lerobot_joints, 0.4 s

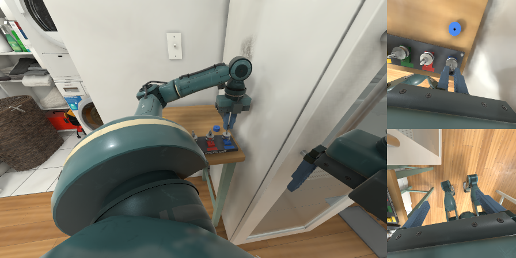R joints 111 5 -77 105 -66 98 -76, 283 56 167, 0 0 -100, 0 -100 0, 110. L joints 67 80 -48 112 94 -110 104, 370 401 90, 0 0 -100, 96 -29 0, 13. Torso joints 256. Base. Head 65 36. Camera 67 79 380, 34 73 -59, 90 -43 0
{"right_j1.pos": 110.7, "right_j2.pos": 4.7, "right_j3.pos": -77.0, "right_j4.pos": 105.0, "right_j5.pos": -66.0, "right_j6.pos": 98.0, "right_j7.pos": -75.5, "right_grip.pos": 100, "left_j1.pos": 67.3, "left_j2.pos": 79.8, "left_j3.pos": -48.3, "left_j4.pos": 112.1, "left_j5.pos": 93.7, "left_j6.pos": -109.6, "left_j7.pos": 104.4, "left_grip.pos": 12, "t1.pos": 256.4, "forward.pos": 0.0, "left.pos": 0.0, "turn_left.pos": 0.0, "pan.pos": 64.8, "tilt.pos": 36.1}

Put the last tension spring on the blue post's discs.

{"right_j1.pos": 110.7, "right_j2.pos": 4.7, "right_j3.pos": -77.0, "right_j4.pos": 105.0, "right_j5.pos": -66.0, "right_j6.pos": 98.0, "right_j7.pos": -75.5, "right_grip.pos": 100, "left_j1.pos": 64.1, "left_j2.pos": 81.1, "left_j3.pos": -49.8, "left_j4.pos": 113.3, "left_j5.pos": 92.2, "left_j6.pos": -105.1, "left_j7.pos": 104.0, "left_grip.pos": 7, "t1.pos": 256.4, "forward.pos": -0.2, "left.pos": 0.1, "turn_left.pos": 0.0, "pan.pos": 64.7, "tilt.pos": 36.1}
